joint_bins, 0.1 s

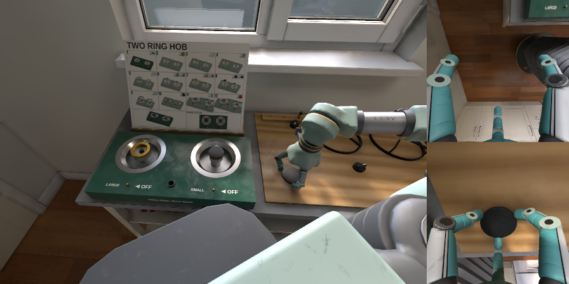R joints 94 90 -115 133 -131 89 -9, 275 -414 23, 0 0 -100, -88 -48 0, 63, tips 0 -38 145, 35 21 145, -34 21 145. L joints 125 64 -104 106 -117 129 -93, 417 371 287, 0 0 -100, 0 -100 0, 142, tips 0 82 147, 71 -41 147, -71 -41 147. Torso joints 308. Base. Head -25 49. Camera 92 -32 561, 60 -28 -75, -43 -90 0

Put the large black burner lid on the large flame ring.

129 129 130 129 129 131 126 86 128 128 128 128 128 128 128 128 128 128 128 128 128 128 128 128 255 128 128 128 128 128 128 128 128 128 128 128 128 128 128 128
